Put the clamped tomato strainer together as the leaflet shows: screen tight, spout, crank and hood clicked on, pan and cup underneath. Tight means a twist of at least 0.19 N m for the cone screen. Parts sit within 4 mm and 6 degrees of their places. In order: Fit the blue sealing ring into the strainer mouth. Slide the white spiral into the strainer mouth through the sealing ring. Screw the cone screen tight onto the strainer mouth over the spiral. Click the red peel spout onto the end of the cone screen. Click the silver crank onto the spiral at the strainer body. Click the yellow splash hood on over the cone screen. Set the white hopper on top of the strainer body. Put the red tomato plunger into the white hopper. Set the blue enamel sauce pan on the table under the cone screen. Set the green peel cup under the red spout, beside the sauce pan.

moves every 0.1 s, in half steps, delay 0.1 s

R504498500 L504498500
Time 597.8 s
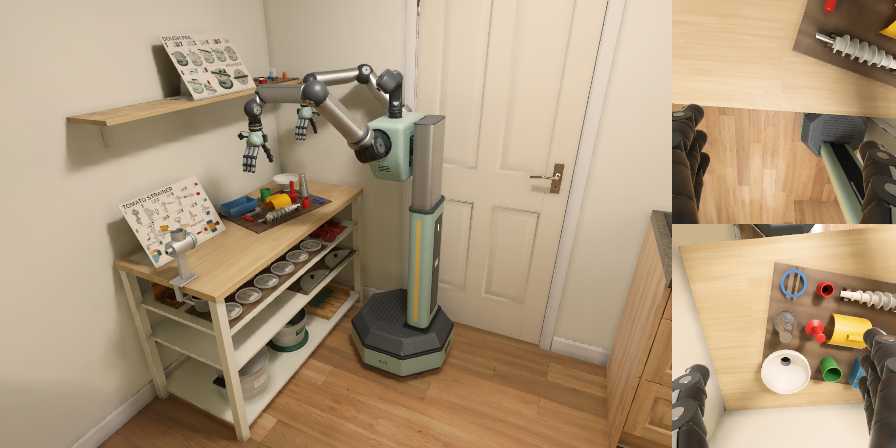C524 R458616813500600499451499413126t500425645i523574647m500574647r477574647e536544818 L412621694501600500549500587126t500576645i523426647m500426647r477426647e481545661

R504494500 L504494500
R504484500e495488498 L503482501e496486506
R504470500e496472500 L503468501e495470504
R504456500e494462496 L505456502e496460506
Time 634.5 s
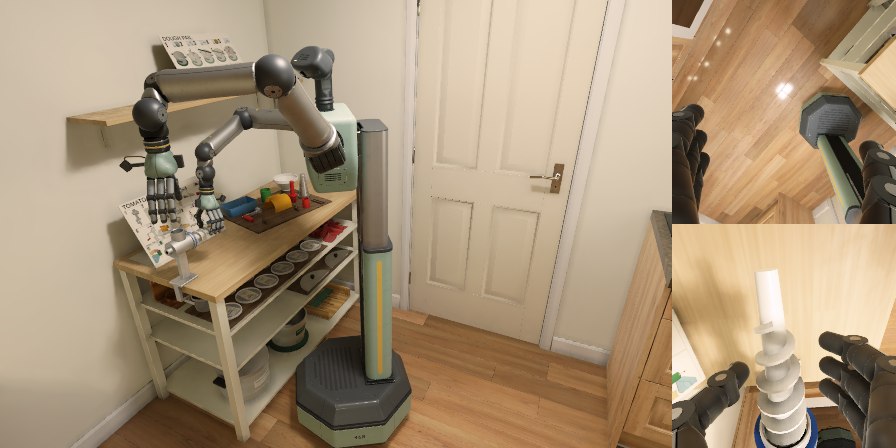C524 R360671645492598483587499451060t500461645i523538647m500538647r477538647e398575719 L390591505500600501490499600126t500576645i523426647m500426647r477426647e466515516

hold
Rt500502500i500498500m500498500r500498500
Rt500505500i500495500m500494500r500495500
Rt500509500i500491500m500491500r500491500
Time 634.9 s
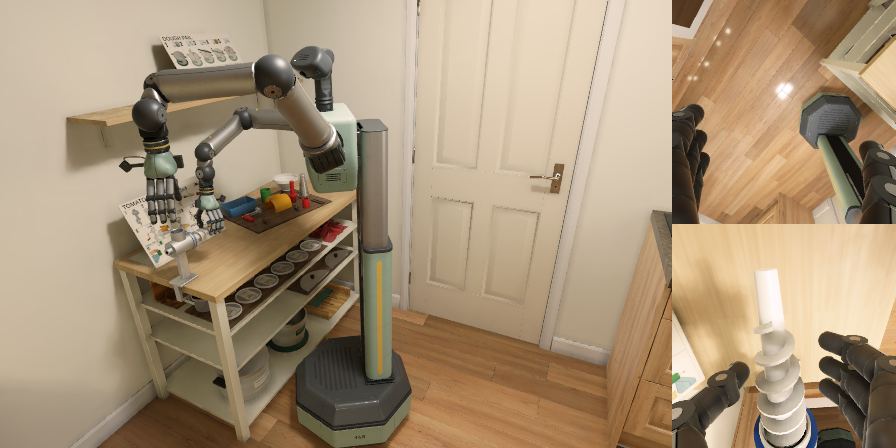C524 R360671645492598483587499451056t500462645i523536647m500536647r477536647e398575719 L390591505500600501490499600126t500576645i523426647m500426647r477426647e466514516

Rt500511500i500489500m500489500r500489500
Rt500512500i500488500m500489500r500488500
Rt500512500i500488500m500488500r500488500
Rt500512500i500488500m500488500r500488500
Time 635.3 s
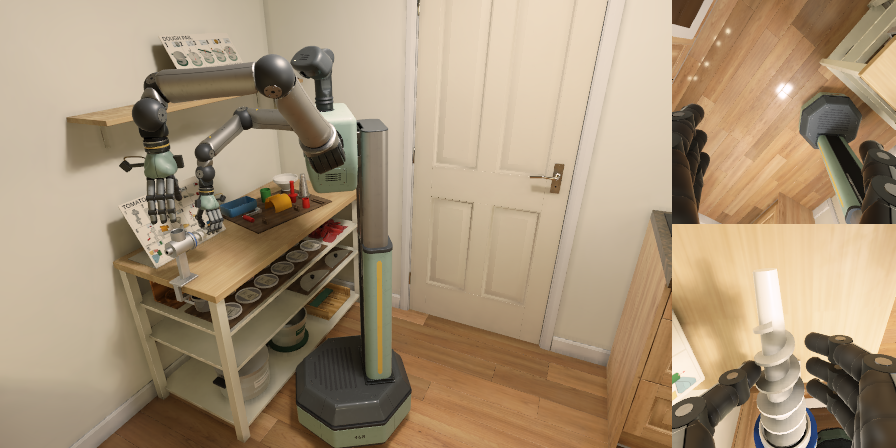C524 R360671645492598483587499451031t500474645i523523647m500523647r477523647e398575719 L390591505500600501490499600126t500576645i523426647m500426647r477426647e466514516

Rt500502499i500499499m500498499r500499499
Rt500505498i500500499m500499498r500498498
Rt500510495i500499498m500496497r500496497
Rt500512495i500496498m500494498r500494498
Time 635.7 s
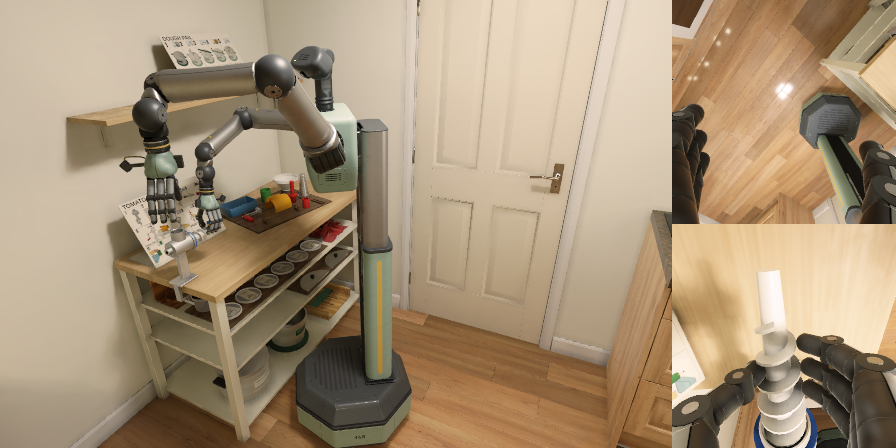C524 R360671645492598483587499452027t500477645i523519646m500522646r477522646e398575719 L390591505500600501490499600126t500576645i523426647m500426647r477426647e466515516

Rt500511496
Rt500511497i500495499m500492498r500493499
Rr500494499
hold
R501498502i500495499m500492498
R498496501502500499500
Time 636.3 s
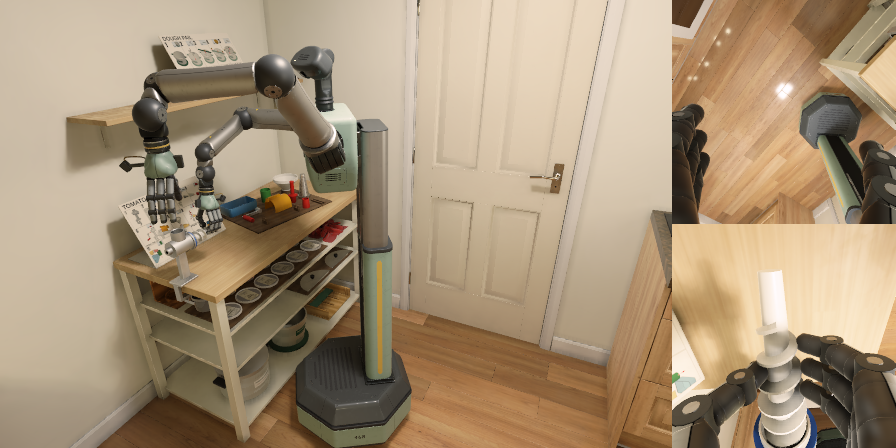C524 R360671645492598483588499452026t500478644i523519646m500522646r477520646e398575719 L390591505500600501490499600126t500576645i523426647m500426647r477426647e466514516

R497492499504498499500
R497494497e494490479
R496496495t500512496i500494498m500491498
R497498493
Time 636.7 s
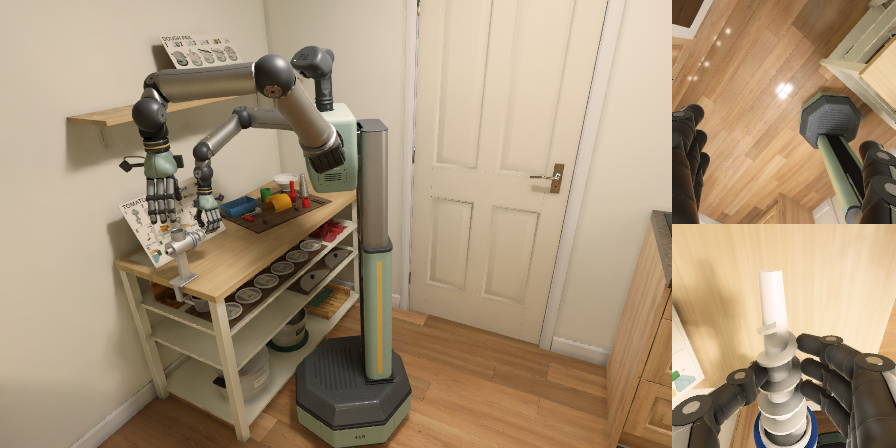C524 R359671644493598484588499453026t500478644i523519646m500521647r477520646e397573716 L390591505500600501490499600126t500576645i523426647m500426647r477426647e466514516

R497498493
R495496493
R495496493
R496498491
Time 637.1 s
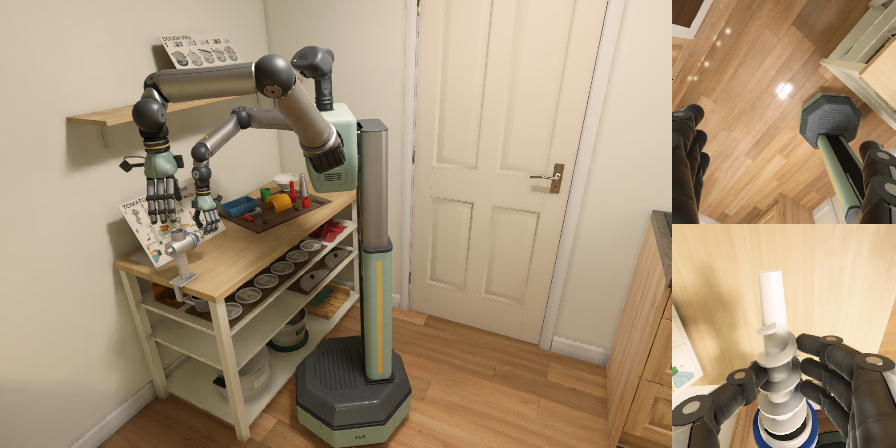C524 R357671642493598484588499453026t500478644i523519646m500521647r477520646e396573714 L390591505500600501490499600126t500576645i523426647m500426647r477426647e466514516

R496498491
R495498493
R495498493
R497498493
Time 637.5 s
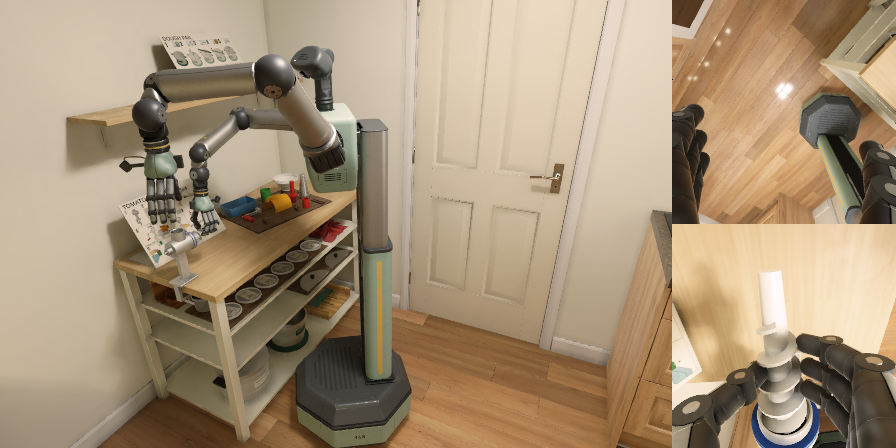C524 R356671640493598484588499453026t500478644i523519646m500521647r477520646e395573711 L390591505500600501490499600126t500576645i523426647m500426647r477426647e466514516

R497498493
R497498493
R497496493
R497496493
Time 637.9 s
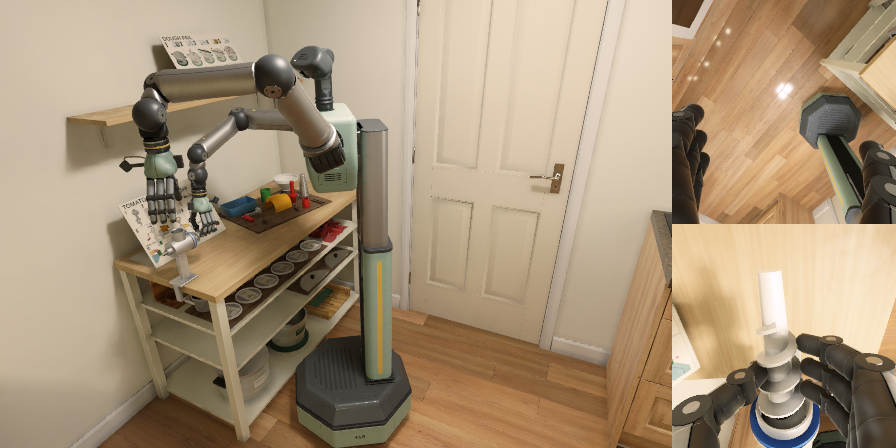C524 R355671637493598484588499453026t500478644i523519646m500521647r477520646e395574709 L390591505500600501490499600126t500576645i523426647m500426647r477426647e466514516

R495498493
R499498496
hold
hold
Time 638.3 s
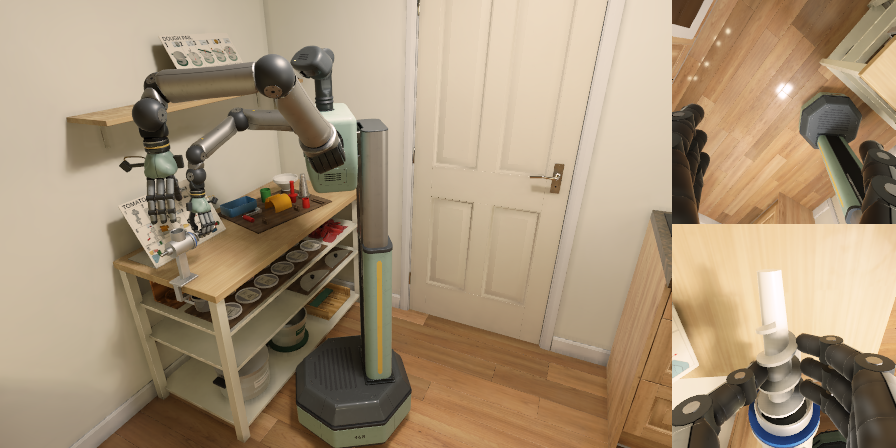C524 R354671636493599484588499453026t500478644i523519646m500521647r477520646e395574707 L390591505500600501490499600126t500576645i523426647m500426647r477426647e466514516

hold
R500498500t500509497i500495498m500493498r500496499
Rt500503499i500498499m500498499r500499499
Rt500499500i500501500m500501500r500501500
hold
Rt500499500i500501500m500501500r500501500
Rt500499500i500501500r500501500
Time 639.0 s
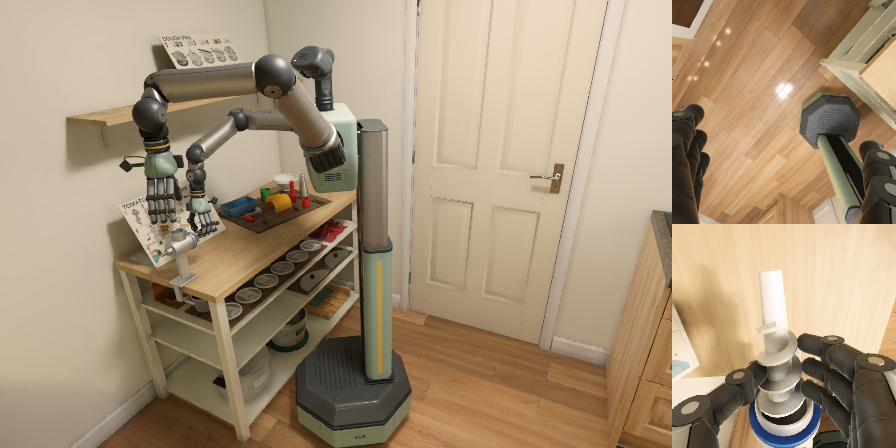C524 R354671636493599484588499453029t500476645i523520646m500523647r477521646e395574707 L390591505500600501490499600126t500576645i523426647m500426647r477426647e466514516

Rt500497500i500503500m500503500r500504500
Rt500493500i500508500m500507500r500508500
Rt500490500i500511500m500509499r500512500
Rt500488500i500512500m500510499r500514500
